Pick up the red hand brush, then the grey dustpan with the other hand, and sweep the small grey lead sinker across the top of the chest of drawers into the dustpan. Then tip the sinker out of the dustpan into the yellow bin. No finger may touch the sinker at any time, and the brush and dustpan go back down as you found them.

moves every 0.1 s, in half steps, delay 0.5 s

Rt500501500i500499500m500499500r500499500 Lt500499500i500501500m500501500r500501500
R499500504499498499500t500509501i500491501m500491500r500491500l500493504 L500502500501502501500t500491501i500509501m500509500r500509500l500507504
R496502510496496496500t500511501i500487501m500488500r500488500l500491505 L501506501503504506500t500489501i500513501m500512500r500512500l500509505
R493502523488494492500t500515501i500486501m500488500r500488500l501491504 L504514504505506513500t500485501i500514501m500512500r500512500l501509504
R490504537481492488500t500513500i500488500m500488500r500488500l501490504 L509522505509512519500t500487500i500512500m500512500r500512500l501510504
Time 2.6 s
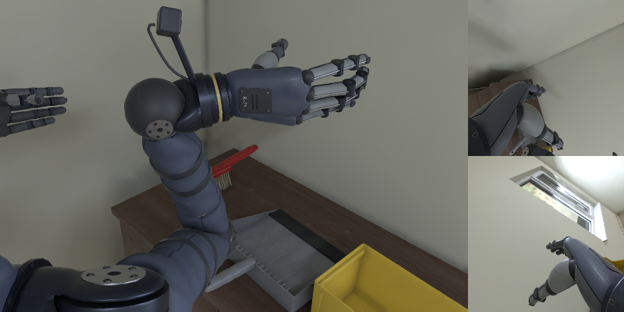C532 R529544383563485576577500436096t515488623i521606624m504606625r487607622l472604602e493627387 L427571405598494517514466407096t515512623i521394624m504394625r487393622l472396602e337629385

R488506549477488484500t500512500i500489500m500488500r500488500l500492503 L510528507514516523500t500488500i500511500m500512500r500512500l500508503
R485508554474484481500t500506500i500498500m500498500r500493500l500494502e515524481 L510532509514518526500t500494500i500502500m500502500r500507500l500507502
R484510556472484480500t501521498i500490499m500494499r500495500l500494500e519522479 L509534508515520528500t501479498i500510499m500506499r500505500l500506500
R485512554474484481500t500504500i500498500m500498500l500496500e518520481 L509536508515522528500t500496500i500502500m500501500
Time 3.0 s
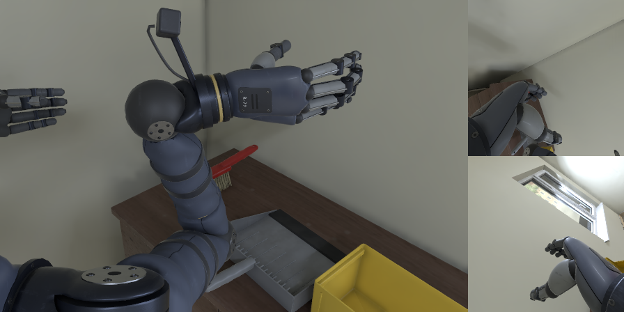C532 R528544386560487579579495439080t515499624i521593625m504595625r488595622l472596607e493629386 L428573406599498514513469406080t515501624i521407625m504405625r487405622l472404607e336629385

R483514555474484481500t501517498i500489499m500493499 L506534508517522526500t501483498i500511499m500507499
R483516555472484480500t499491500i500503500m500498500 L506534508515522525500t499509500i500497500m500502500
R483516555472484480500t500492500 L505534510515522525500t499508500
R483518555474484481500 L505536510515524525500t499511501
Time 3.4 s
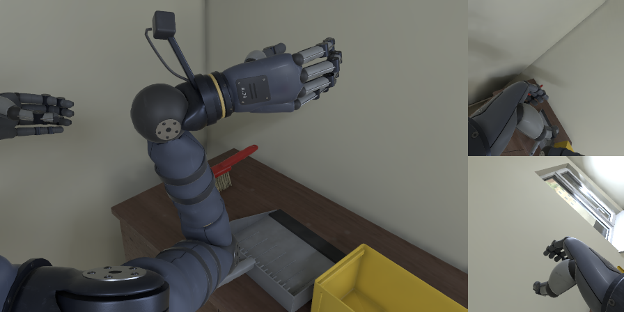C532 R525546396552494585582476448061t515510624i521585626m504587625r488585622l472588609e494633383 L430579407599514503506479402061t515490624i521415626m504413625r488415622l472413610e331628384

R481522553475484480500e525514479 L502536510517524523500
R481524553475482480500 L502536510515524522500
R482524552475482480500 L502536513515526522500
R484526550475482480500 L501536514516526520500
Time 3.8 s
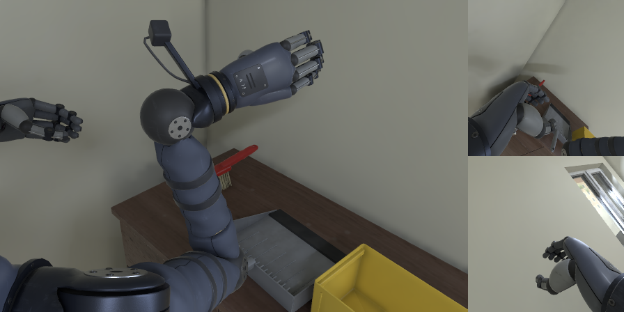C532 R521550409541506591582454466046t515519624i521579625m504582625r488583622l472585609e498637379 L431588408593534489492491401046t515481624i521422625m504418625r488417622l472416609e326625383

R482530552475482480500 L498538514516526520500
R481532550475482480500 L499540516516526520500
R481532548475482480500e530500482 L498540517516528520500
R482532546475482480500 L497542519515528519500
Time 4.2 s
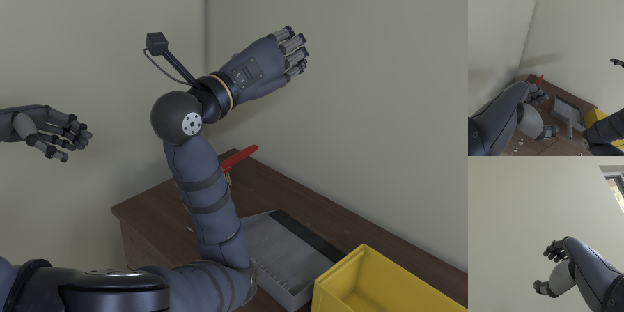C532 R516556422530520593576435490055t515512624i521582625m504582625r488583622l472585609e503641374 L432598410581554476471501404056t515489624i521418625m504418625r488417622l472416609e323622383

R484536547475482480500 L495544523515528519500
R482536546477480481500 L494546524516528520500
R482538543477480481500 L493548526516526520500
R482538543477480481500 L491554527515526522500
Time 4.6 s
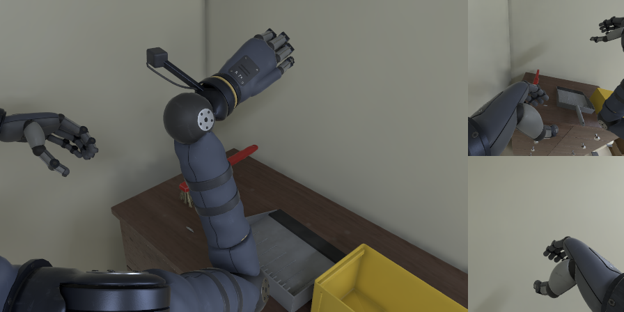C532 R512563434522535591564424513056t515512624i521582625m504582625r488583622l472585609e509642370 L431607414565569468451506413056t515489624i521418625m504418625r488417622l472416609e323620384

R483540542477480481500 L489556530512524522500
R485542540477478481500 L486556530512522522500
R485544540477478481500 L487546526511518518500
R483542539478478483500 L491532519506510511500
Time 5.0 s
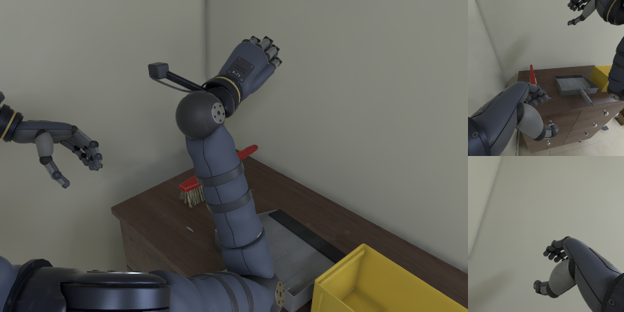C532 R508572444515549586549421536056t515512624i521582625m504582625r488583622l472585609e514641367 L429618419547581465433507426056t515489624i521418625m504418625r488417622l472416609e326619386

R483544539479478481500e521482495 L495516509503504506500
R483546536478478483500e524480495 L496506502503502503500
R485548535478476483500e518480498
R487548535478476483500
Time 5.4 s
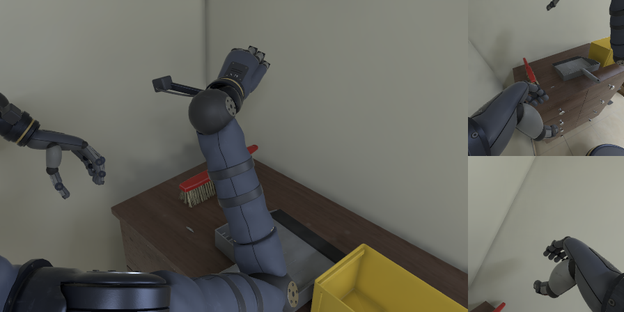C532 R504582453510562578529424557056t515512624i521582625m504582625r488583622l472585609e519638365 L425630425527590466421501439056t515489624i521418625m504418625r488417622l472416609e330618388

R487548535479476484500
R486550533479476484500
R484552532479476484500
R486552530478476485500
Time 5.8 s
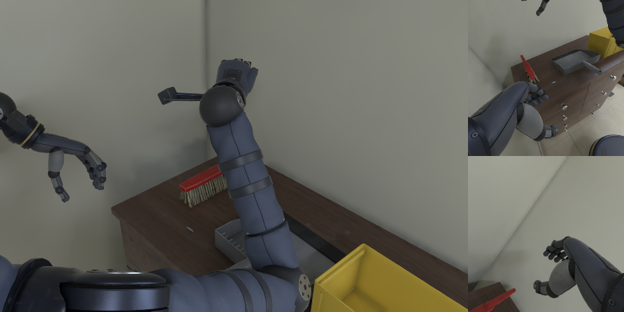C532 R500593461507574567507432573056t515512624i521582625m504582625r488583622l472585609e523634365 L424632427524591467419500441056t515489624i521418625m504418625r488417622l472416609e331618388

R489552530478474485500
R489554530479474484500
R489556530480474487500
R489556530480474487500
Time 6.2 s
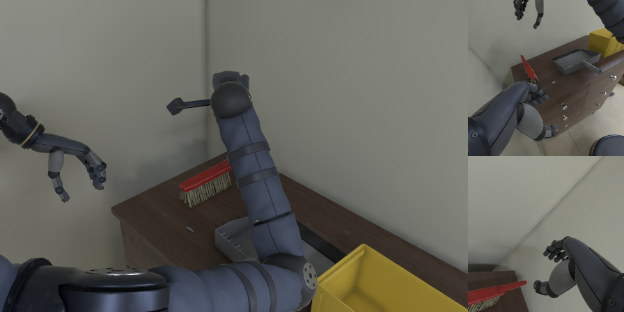C532 R497605468506583555485446583056t515512624i521582625m504582625r488583622l472585609e525630367 L424633427524591467420500441056t515489624i521418625m504418625r488417622l472416609e331618388

R490556529480474487500
R490558529480472487500
R491560530480472487500
R494564530480474487500
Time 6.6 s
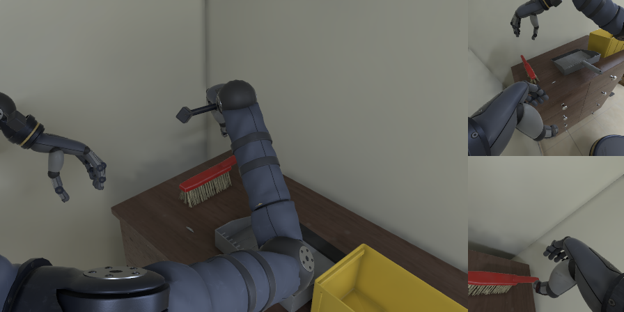C532 R494618475506591542463463585056t515512624i521582625m504582625r488583622l472585609e523626371 L424632427524591467420500441056t515489624i521418625m504418625r488417622l472416609e331618388

R496562529482474487500
R497558527482476487500
R498546523485482489500
R499528516493488493500
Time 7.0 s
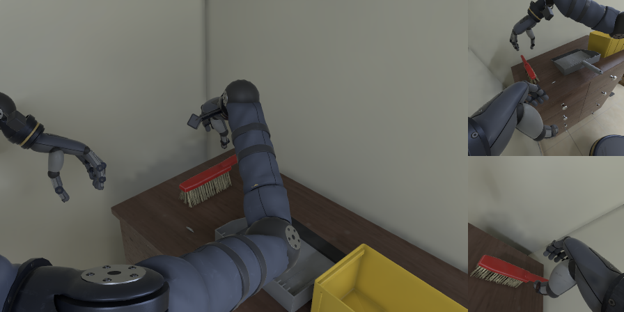C532 R492631481508596528442482580056t515512624i521582625m504582625r488583622l472585609e517621379 L424632427524591467420500441056t515489624i521418625m504418625r488417622l472416609e331618388

R502516507496494496500
R501506501499498499500
R501500499
hold
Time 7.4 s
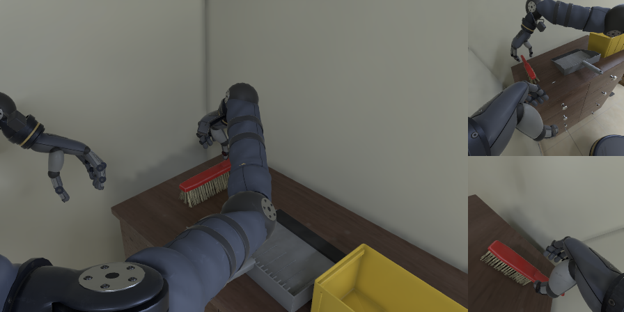C532 R492644487513598517428498569056t515512624i521582625m504582625r488583622l472585609e506614387 L424633427524591467420500441056t515489624i521418625m504418625r488417622l472416609e331618388

hold
R500506500
R499516499
R497532500
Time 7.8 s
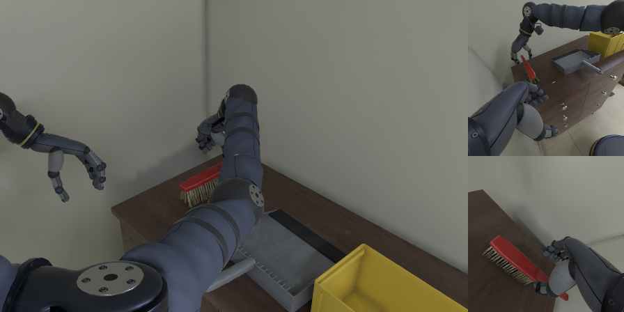C532 R492646487514598515426500567056t515512624i521582625m504582625r488583622l472585609e504612389 L424632427524591467420500441056t515489624i521418625m504418625r488417622l472416609e331618388

R499546501t500502500i500499500r500499500
R500546500t500506500i500495500m500495500r500495500l500495500
R500536500
R500528500t500505500i500495500r500495500
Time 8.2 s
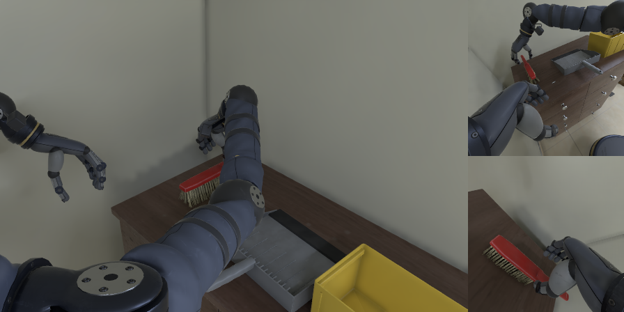C532 R492648487514598515426500567056t515512624i521582625m504582625r488583622l472585609e504613388 L424632427524591467420500441056t515489624i521418625m504418625r488417622l472416609e331618388

R500522500t500504500i500495500m500496500r500495500l500496500
R501514499m500496500r500495500l500495500
Rt499503500i500495500m500496500r500495500
R500500500t499503500i500496500m500496500r500495500l500495500
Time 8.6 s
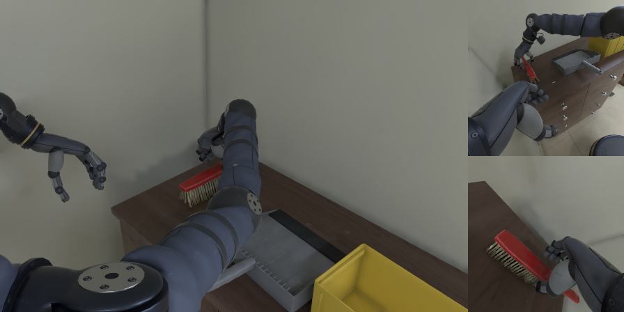C532 R492657488514598515426500567048t515516624i521579625m504578625r488579622l472581609e503616388 L424633427524591467420500441056t515489624i521418625m504418625r488417622l472416609e331618388

Rt500503500i500496500m500496500r500495500l500495500
R500500500t500503500i500496500m500496500r500495500l500495500
Rt500503500i500501500m500496500r500495500l500495500
Rt500499500i500501500m500496500r500494500l500495500
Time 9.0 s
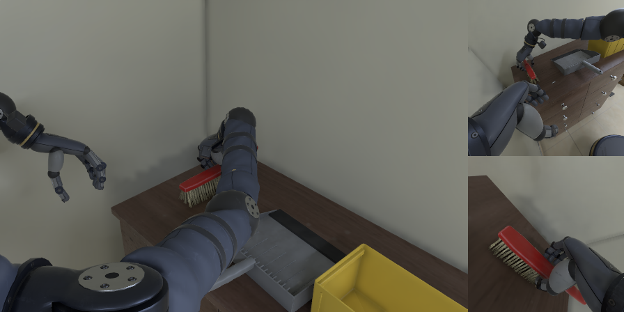C532 R492660487514598515426500567039t515520624i521573625m504574625r488574622l472576609e502617388 L424632427524591467420500441056t515489624i521418625m504418625r488417622l472416609e331618388

Rt500501500i500499500m500501500r500499500l500497500
Rt501519496i500489498m500497499r500497499
Rt503535489i499481495m500493497r500495498
R500494500t504542483i499478493m500489496r501493498
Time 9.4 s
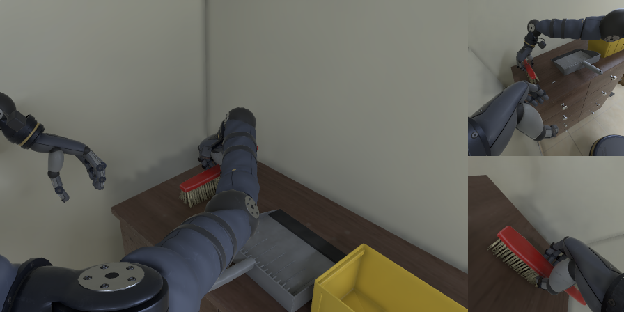C532 R492660488514598515426500567034t515521624i521570625m504570625r488568622l472570609e502617388 L424632427524591467420500441056t515489624i521418625m504418625r488417622l472416609e331618388

R500484500t504540483r501492498
R500468500t504540483i500475492m501487496l501498500
R500454500t503540483
R499452499
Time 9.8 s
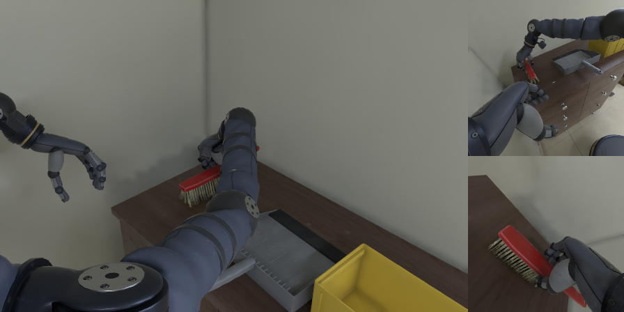C532 R492660488514598515426500567032t515523624i521569625m504569625r487567622l472567609e502617388 L424632427524591467420500441056t515489624i521418625m504418625r488417622l472416609e331618388

R499464499t501541482
R500480500
hold
hold
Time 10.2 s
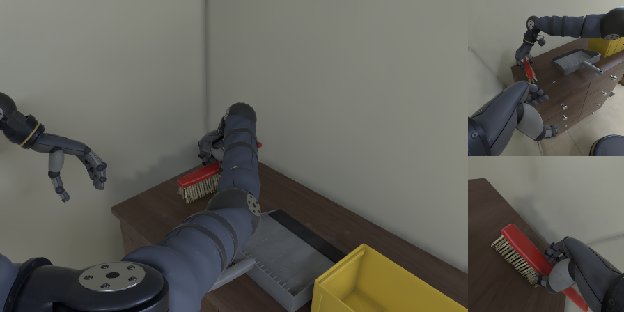C532 R492655488514598515426500567029t518524624i522570626m504568625r488566622l473566609e503615388 L424633427524591467420500441056t515489624i521418625m504418625r488417622l472416609e331618388

hold
hold
hold
R494496495500496500500
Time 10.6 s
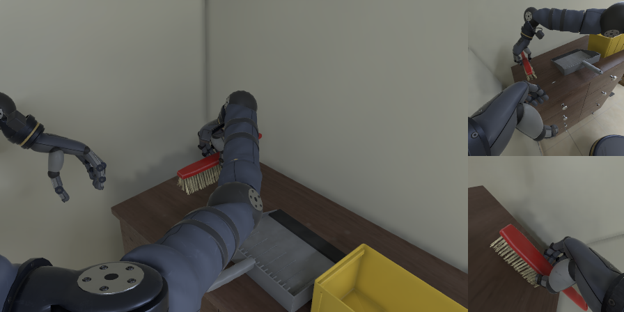C532 R492650488514598515426500567029t517524624i522569626m504568625r488566622l473565609e503613389 L424632427524591467420500441056t515489624i521418625m504418625r488417622l472416609e331618388

R491496489500490500500
R484494482500480500500t500541482
R475492477499472501500
R470492473497468500500
R468494470499466499500
R466494469500464500500
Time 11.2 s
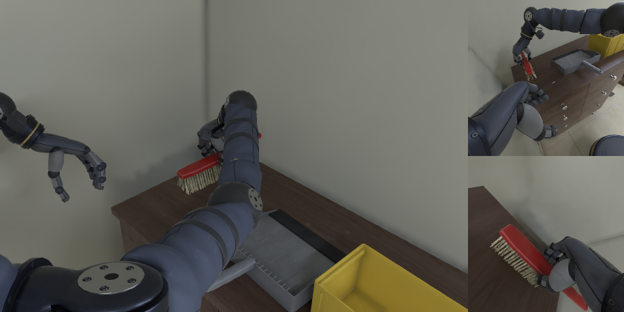C532 R491650487514598516425500566029t517524624i522569626m504568625r488566622l473565609e503613389 L424633427524591467420500441056t515489624i521418625m504418625r488417622l472416609e331618388

R469494469497464500500
R469494469497462500500
R468496470499462499500
R468496470499464499500
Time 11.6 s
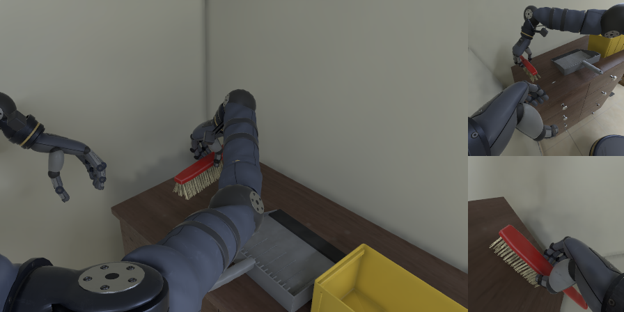C532 R486649482510598518412501548030t517524624i522569626m504568625r488566622l473565609e504615388 L424633427524591467420500441056t515489624i521418625m504418625r488417622l472416609e331618388

R468496470499464499500
R469498469499464501500
R469500469499464501500
R468502470499464499500
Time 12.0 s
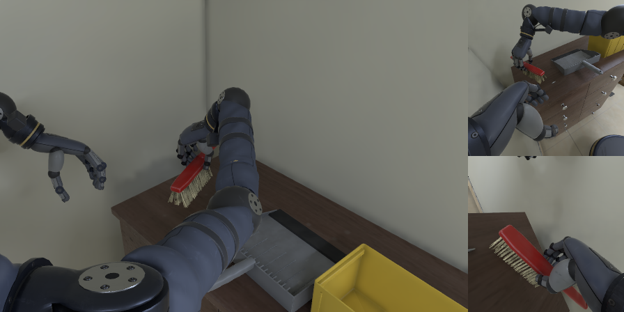C532 R478648476506598519402501521030t516524624i522569626m504568625r488566622l473565609e502615388 L424633427524591467420500441056t515489624i521418625m504418625r488417622l472416609e331618388

R468502470499464499500
R468504470499464499500
R468504470499464499500
R468504470499464499500
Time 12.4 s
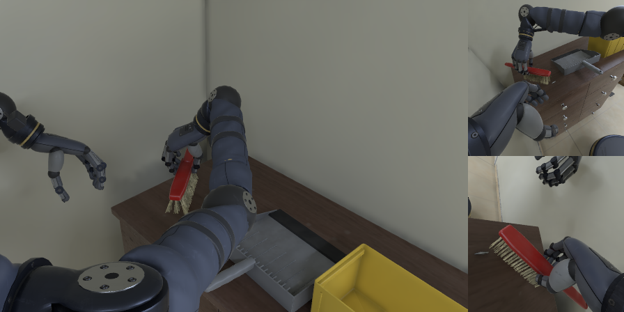C532 R471648469500598520400502493030t516524624i522569626m504568625r488566622l473565609e500616389 L424633427524591467420500441056t515489624i521418625m504418625r488417622l472416609e331618388

R468506470499464499500t500541482
R468506470499464499500
R468508470500464500500
R470514473500468500500
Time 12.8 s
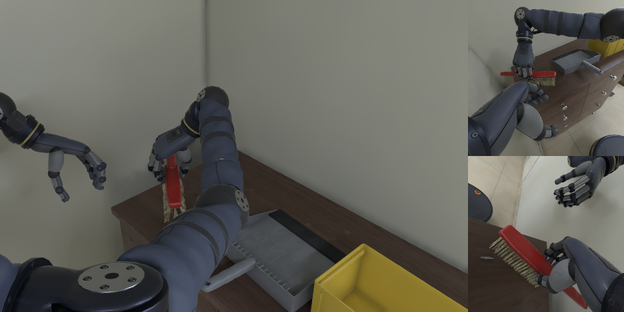C532 R464649463496598519405503468030t516524624i522569626m504568625r488566622l473565609e497616390 L424633427524591467420500441056t515489624i521418625m504418625r488417622l472416609e331618388

R476524476499472499500
R485530487499484499500
R497532494e501508499
R501528499500500500500
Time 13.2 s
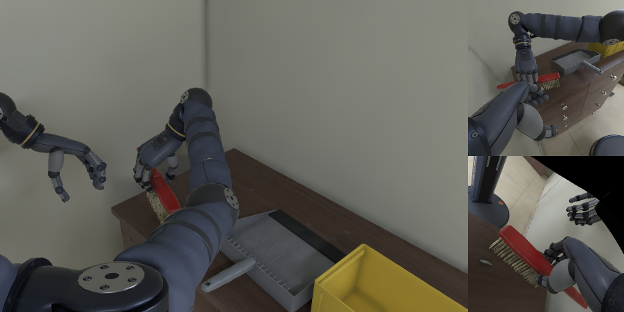C532 R457650457492598517418503443030t516524624i522569626m504568625r488566622l473565609e493616391 L424633427524591467420500441056t515489624i521418625m504418625r488417622l472416609e331618388

R503520500
R500510500
R499502499
hold
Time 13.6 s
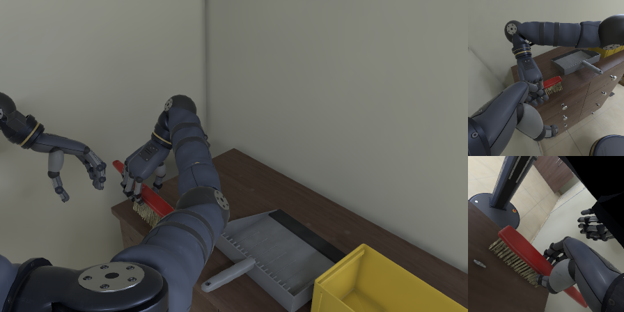C532 R452656452490598515431504428030t516524624i522569626m504568625r488566622l473565609e489618391 L424632427524591467420500441056t515489624i521418625m504418625r488417622l472416609e331618388

hold
Rt500532489i498482494m500491497r500494498
Rt499511497i499494498m500497499r500498500
Rt500499500i500501500m500501500r500501500l500501500
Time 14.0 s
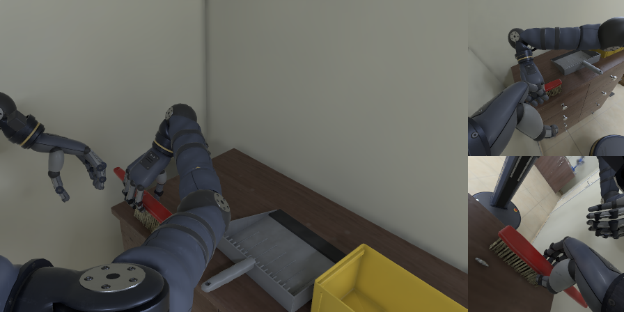C532 R452660452489598515431504428030t516524624i522569626m504568625r488566622l473565609e490619391 L424632427524591467420500441056t515489624i521418625m504418625r488417622l472416609e331618388

R500498500t500498500i501502500m500502500r500503500l500503500
R500488500t500498500i501503500m500504500r500504500l500504500
R500472500t500497500i501504500m500504500r500505500l500505500
R501452499t500489499i500511500m500511500r500512500l500515500
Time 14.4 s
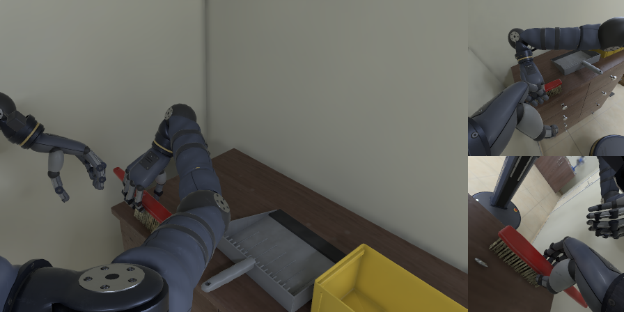C532 R452660452489598515431504428030t516524624i521569625m504568625r487566622l473565609e490620391 L424632427524591467420500441056t515489624i521418625m504418625r488417622l472416609e331618388

R504440496501502499500t499504500i499497500m500498500r500499499l500503500e514478505
R513444495500512494500t500513498i499493499e530474500
R524458495498522493500t500506500i499496500m500497500r500496500l500499499e542478495
R535472494497528492500t500505500i500497500m500499500r500498500l500498500e550484489
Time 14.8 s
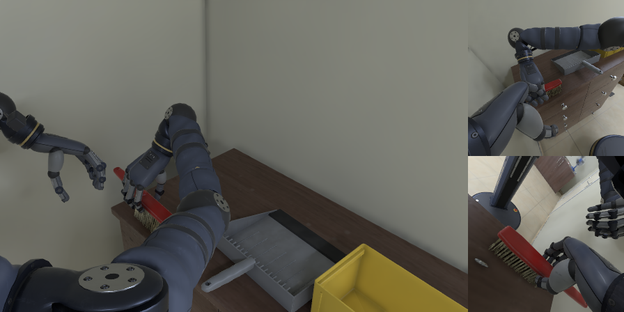C532 R452659452490598515431504428035t516520624i522571625m504570625r487569622l473567609e490619391 L424633427524591467420500441056t515489624i521418625m504418625r488417622l472416609e331618388

R538486494495532490500t501516496i500491498m500495498e548492487 L501500501
R539490495495534490500t500500501i500498500m500497500e540498485 L507502507
R539490495495536490500t500507498i500495499m500497499 L515506513
R541492494492536490500t499491502i500504501m500501501 L528512526500498500500
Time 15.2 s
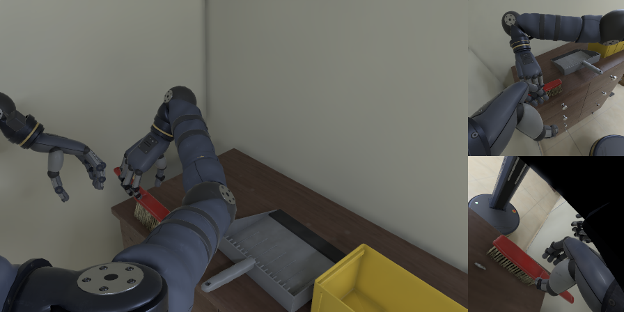C532 R454647451493599516426506433031t515524624i521570625m504571625r487571621l473573609e496614391 L424632427524591467420500441056t515489624i521418625m504418625r488417622l472416609e331618388

R541496494491534492500 L543518539
R541498494491534492500 L553524551
R542498495492536490500 L561526558500498500500
R541498497491536492500 L564528561
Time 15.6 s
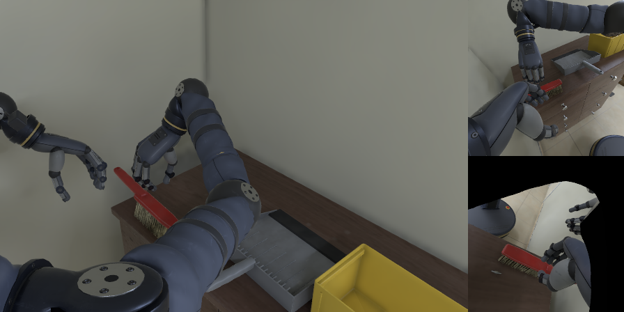C532 R463643450504599513413510453021t516531623i521566625m504568625r487570622l473572609e506613388 L425633428524591467420500440056t515489624i521418625m504418625r488417622l472416609e333618389

R539498495490534493500 L562528560503498500500
R539502495490534493500 L555524553
R542504495490534493500 L546520542
R542506495491534495500 L532514530500498500500e548478504
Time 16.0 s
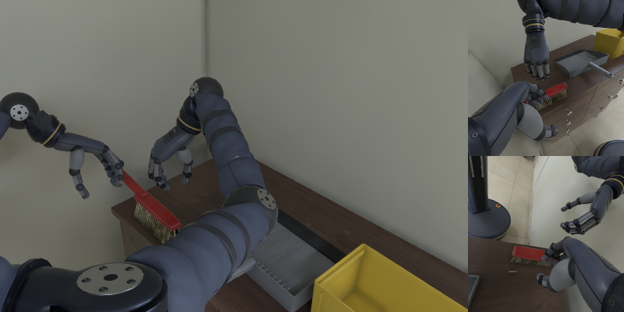C532 R471642449512599505404513474028t515525624i521569625m504569625r487570622l473572609e510613385 L433637436525591467420500440056t515489624i521418625m504418625r488417622l472416609e342618392

R542508495491536495500 L519506520e528478502
R541510494488536495500 L508502510e511490499
R539510495487534496500
R541512497489534498500
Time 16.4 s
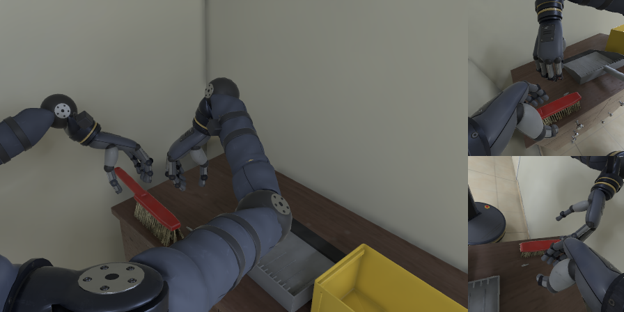C532 R482642447518598492402519503029t515525624i521569625m504569625r487570622l473572609e517613382 L448643450525591467421500439056t515489624i521418625m504418625r488417622l472416609e364614395

R544514497490534499500 L499500501
R545516495489534501500
R544518494487534499500
R539516495490532499500
